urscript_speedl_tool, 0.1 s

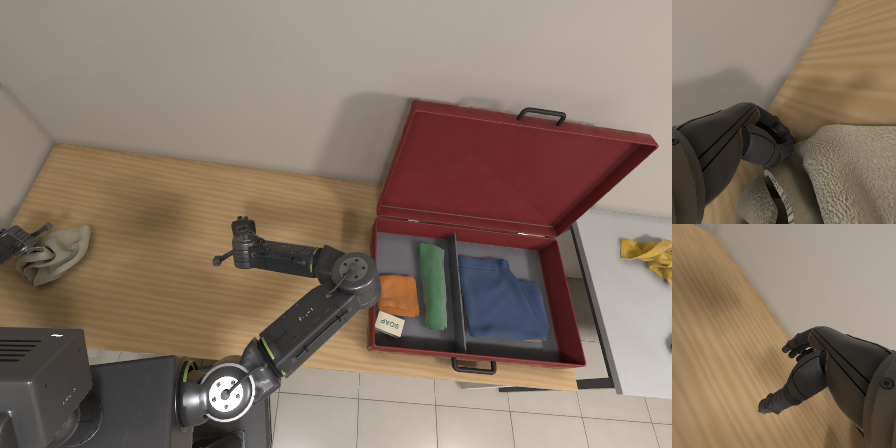R -167 978 428, -3 99 10, -29 -10 95, 70, tips 13 -2 105, 18 81 105, 3 81 105, -11 81 102, -23 82 89. L -859 1172 458, -1 100 1, 87 1 -50, 0, tips 15 -40 101, 20 -50 105, 3 -49 105, -10 -44 103, -24 -46 92. Base. Camera 1965, 11 89 45, 99 -12 0

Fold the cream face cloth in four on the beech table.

speedl(in_tool([0.000, 0.000, 0.000, 0.00, 0.00, 0.00]), a=5) # right
rq_move(33) # right
set_thumb([0.000, 0.000, 0.000]) # right
set_index([0.000, 0.000, 0.000]) # right
set_middle([0.000, 0.000, 0.000]) # right
set_ring([0.000, 0.000, 0.000]) # right
set_little([0.000, 0.000, 0.000]) # right
speedl(in_tool([0.008, 0.015, -0.046, -0.09, -0.02, 0.09]), a=5) # left
rq_move(255) # left
set_thumb([0.000, 0.000, 0.000]) # left
set_index([0.000, 0.000, 0.000]) # left
set_middle([0.000, 0.000, 0.000]) # left
set_ring([0.000, 0.000, 0.000]) # left
set_little([0.000, 0.000, 0.000]) # left
set_base([0.000, 0.000, 0.00])
